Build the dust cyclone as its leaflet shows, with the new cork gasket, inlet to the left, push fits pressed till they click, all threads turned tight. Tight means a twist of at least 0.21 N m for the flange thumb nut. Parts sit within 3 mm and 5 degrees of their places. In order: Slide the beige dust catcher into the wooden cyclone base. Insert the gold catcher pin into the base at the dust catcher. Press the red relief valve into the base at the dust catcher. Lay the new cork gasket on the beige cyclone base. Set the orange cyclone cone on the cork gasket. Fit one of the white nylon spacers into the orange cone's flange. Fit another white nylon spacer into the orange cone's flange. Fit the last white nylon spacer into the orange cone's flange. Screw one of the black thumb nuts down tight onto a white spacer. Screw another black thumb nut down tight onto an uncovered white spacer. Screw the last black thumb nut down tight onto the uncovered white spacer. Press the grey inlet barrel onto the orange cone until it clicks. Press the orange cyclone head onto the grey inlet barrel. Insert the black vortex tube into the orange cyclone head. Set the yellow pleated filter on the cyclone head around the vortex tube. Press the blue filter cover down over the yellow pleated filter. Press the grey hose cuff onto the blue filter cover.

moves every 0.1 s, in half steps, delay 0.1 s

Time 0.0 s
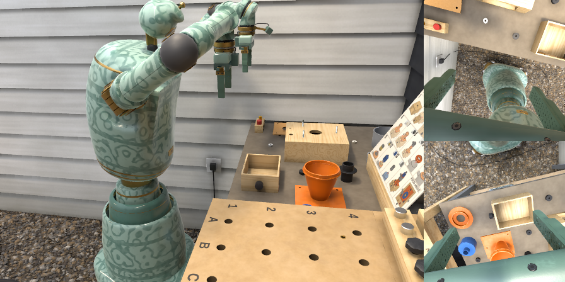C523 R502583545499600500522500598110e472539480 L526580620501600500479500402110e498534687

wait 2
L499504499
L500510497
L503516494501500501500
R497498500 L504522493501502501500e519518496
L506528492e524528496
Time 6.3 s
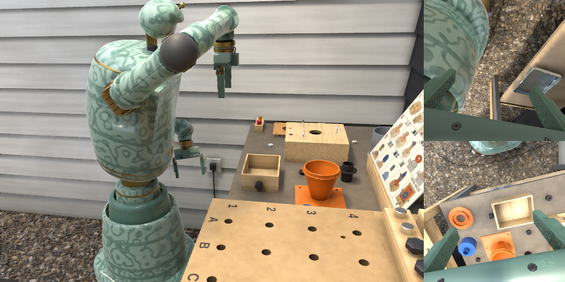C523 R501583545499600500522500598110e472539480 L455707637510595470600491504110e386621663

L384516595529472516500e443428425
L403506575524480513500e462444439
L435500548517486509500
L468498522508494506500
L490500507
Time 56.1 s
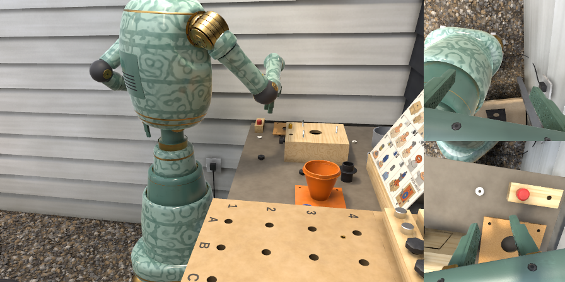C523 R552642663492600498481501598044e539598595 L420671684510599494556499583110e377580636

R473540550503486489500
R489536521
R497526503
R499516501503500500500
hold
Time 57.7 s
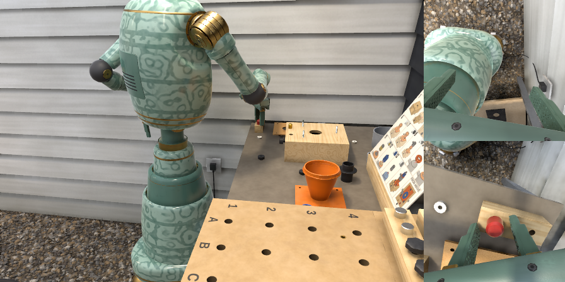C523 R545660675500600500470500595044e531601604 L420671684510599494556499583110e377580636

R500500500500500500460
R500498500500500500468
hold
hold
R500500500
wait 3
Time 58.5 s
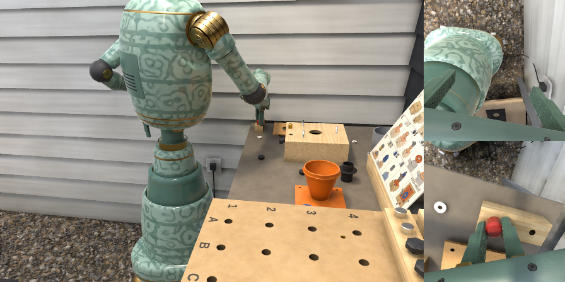C523 R546660675500600500470500595022e531601604 L420671684510599494556499583110e377580636

R502470496
R505442485500498500500
R519434450500490500500
R530438415500482500500
R537440396499476501500
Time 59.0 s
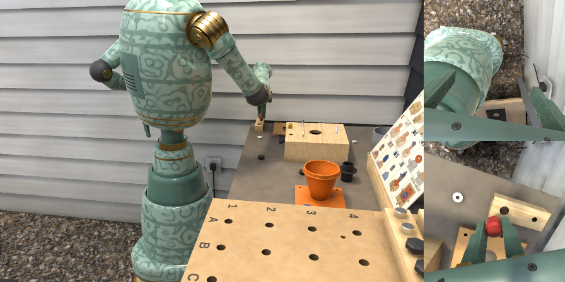C523 R548649668501600501465499594022e533601599 L420671684510599494556499583110e377580636

R539440392497476500500
R539440392497476500500
R537440394497476500500
R537444391499476501500e531462402
R539454389499476501500e517464401
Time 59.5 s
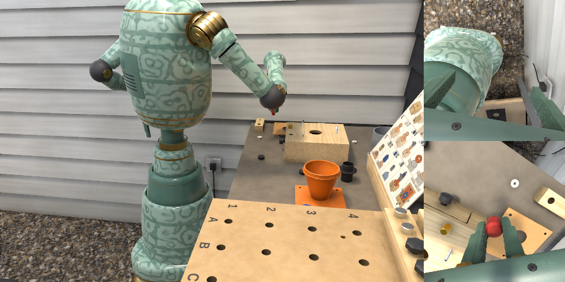C523 R558633640501600501446500584022e544596573 L420671684510599494556499583110e377580636

R540480385497476500500e496472399
R540508385497476500500e475482403
R537530394499476501500e459494415
R531540410500480500500e458502435
R520542443499488499500e466508464
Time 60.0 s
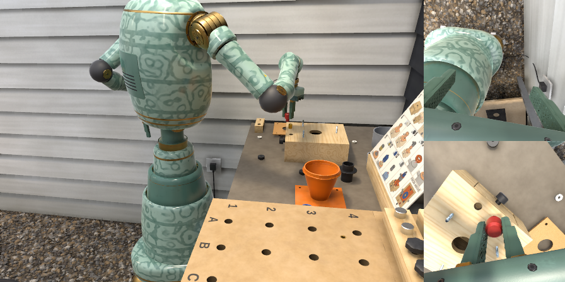C523 R567633611499600501429499570022e540590548 L420670684510599494555499583110e377580636

R508536476e476514489
R503526494
R501516499
hold
hold
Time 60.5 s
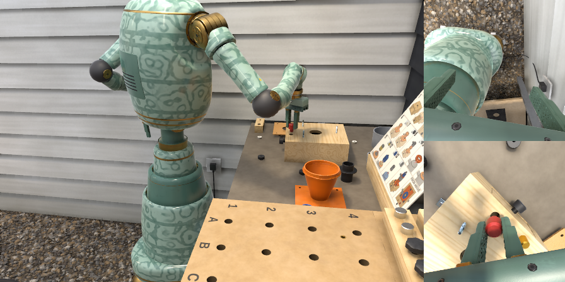C523 R569640606500600500426500568022e534593543 L420671684510599494556499583110e377580636

hold
R497502500
R497504500
R499506501
R499508501
R499508501
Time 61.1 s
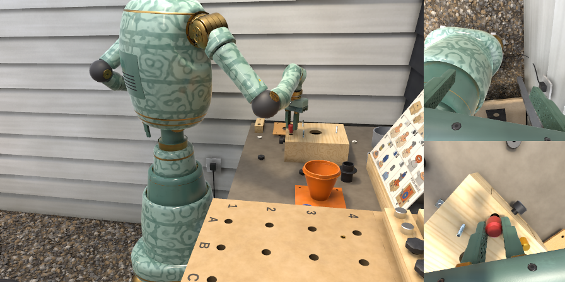C523 R569641606500600500426500568022e534593543 L420671684510599494556499583110e377580636

R499508501
R500506500
R501506501
R501506501
R501506501
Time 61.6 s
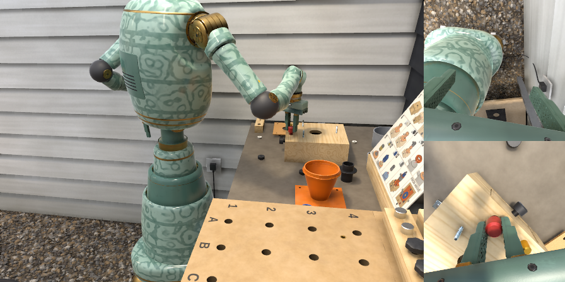C523 R569644606500600500426500568022e533594544 L420671684510599494556499583110e377580636

R500504500
R499506499
hold
hold
hold
R500510500
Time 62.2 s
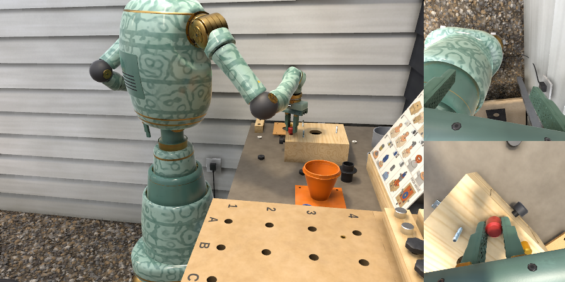C523 R569644606500600500427500568022e532594544 L420671684510599494556499583110e377580636

R500516500
R500520500
R500520500
R500524500
R500526500
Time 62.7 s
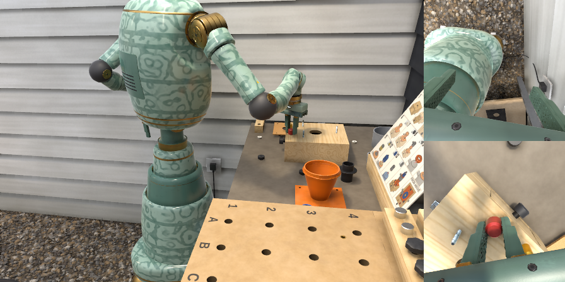C523 R569647606500600500426500568022e531595545 L419671684510599494556499583110e377580636

R499522499
hold
hold
R499514499
R499508499
R499506499
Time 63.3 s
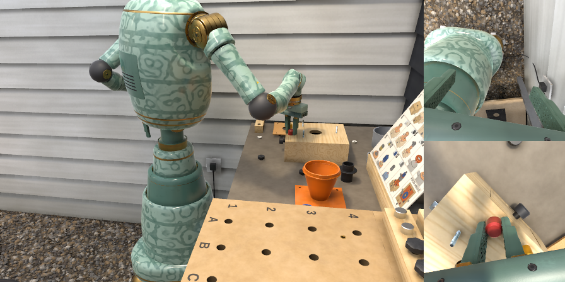C523 R569647606500600500426500568022e532595544 L420671684510599494556499583110e377580636

R499506499500498500513
hold
hold
hold
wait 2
R500474503
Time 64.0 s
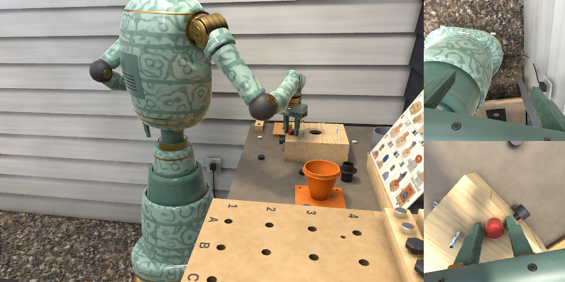C523 R569647606500600500426500567035e531595544 L420670684510599494556499583110e377580636

R500448511e521486505
R497444547500490500500e534494536
R496454586500482500515e543502572
R497462607500478500500e545504595
R498470615500476500512e538504604
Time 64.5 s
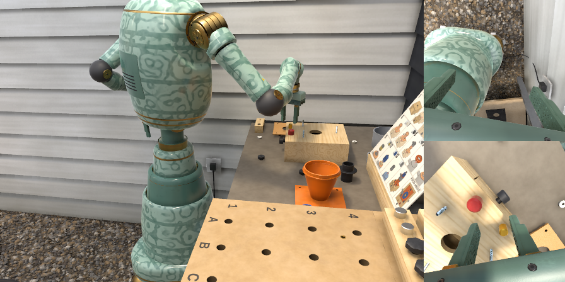C523 R569636619500600500421500561050e538594551 L420670684510599494556499583110e377580636

R497490613500474500500e524508610
R497508613500474500500e506514612
R497532610500474500500
R497550605501476499500
R496564597503478500500
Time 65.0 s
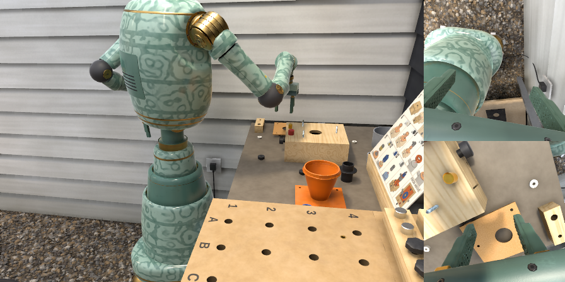C523 R568640651499600499408500538056e542597586 L420670684510599494556499583110e377580636

R494570593503478500500
R496568586503478497500
R498562571503482497500
R499552542503488497500
R500538514
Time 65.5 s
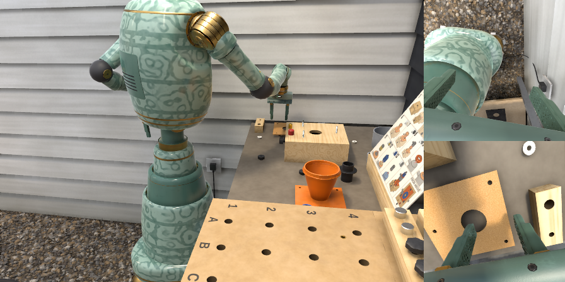C523 R568655670499600499403499523056e538595605 L420671684510599494556499583110e377580636

R501526501
R500516500
R499508501
hold
hold
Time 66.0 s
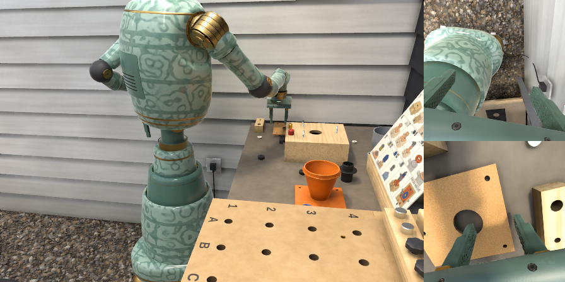C523 R568660671500600500402500522056e537595607 L420671684510599494556499583110e377580636

hold
R501514499
R500528497
R499532499
R499526499500498500500
R500514500
